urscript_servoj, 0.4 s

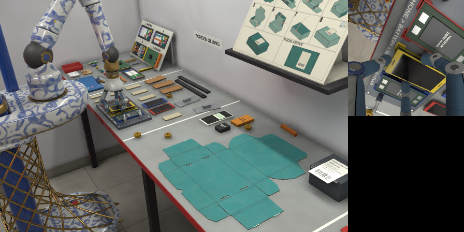R joints -24 39 -24 138 58 18 -54, 340 5 41, -6 0 -100, 100 2 -6, 60, tips 0 -38 146, 33 19 146, -33 18 146. Torso joints 557. Base. Camera -137 -1538 808, 40 79 -47, 87 -48 -7
servoj([-0.4171, 0.6725, -0.4230, 2.4130, 1.0100, 0.3082, -0.9489])
rq_move(148)
set_thumb([0.000, -0.038, 0.146])
set_index([0.033, 0.019, 0.146])
set_middle([-0.033, 0.018, 0.146])
set_torso([0.557])
set_base([0.000, 0.000, 0.0000])

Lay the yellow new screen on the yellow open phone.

servoj([-0.3764, 0.6860, -0.3834, 2.4072, 1.0372, 0.2835, -0.9879])
rq_move(175)
set_thumb([0.000, -0.036, 0.146])
set_index([0.030, 0.018, 0.146])
set_middle([-0.030, 0.018, 0.146])
set_base([0.000, 0.000, -0.0003])
